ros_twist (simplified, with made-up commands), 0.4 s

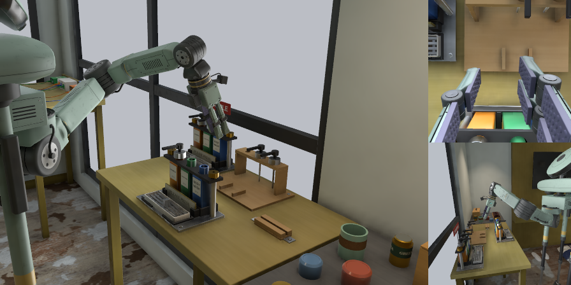R 660 -261 198, 37 -10 -92, -26 -97 0, 40. Camera -271 -987 545, 75 59 -32, 62 -78 2

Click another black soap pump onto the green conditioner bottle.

twist: {linear: {x: 0.194, y: -0.115, z: -0.022}, angular: {x: 0.00, y: 0.00, z: 0.00}}
gripper: {position: 0.040}
